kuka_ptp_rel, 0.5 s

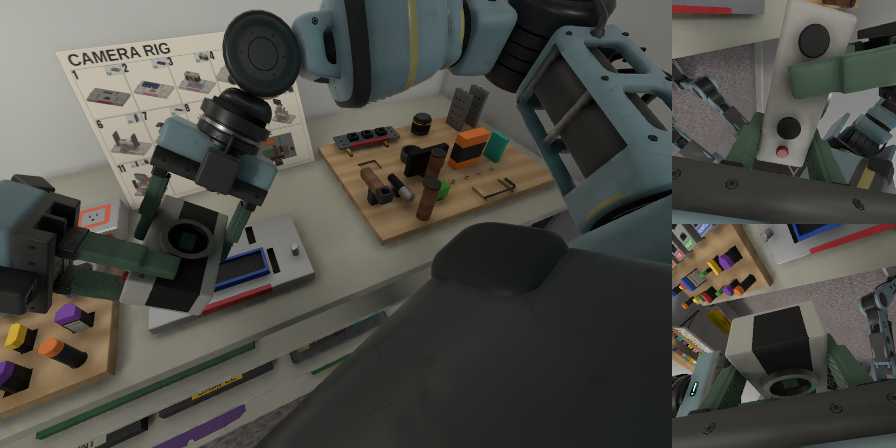R joints 138 46 -100 113 128 -51 -96, 454 -61 211, -6 68 -73, -49 -66 -58, 74. L joints 146 26 -117 98 -9 58 4, 414 -18 218, -48 -66 -58, -30 -49 82, 42. Torso joints 365. Base. Head -42 48. Camera 188 -52 464, 50 -44 -74, -66 -75 0

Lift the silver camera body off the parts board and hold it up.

R: PTP_REL {A1 -0.10, A2 -0.24, A3 0.28, A4 -0.64, A5 0.46, A6 -0.96, A7 -0.20}
R: GRIP(91.7)
L: PTP_REL {A1 0.01, A2 0.06, A3 -0.01, A4 0.06, A5 -0.02, A6 0.00, A7 -0.01}
L: GRIP(32.1)
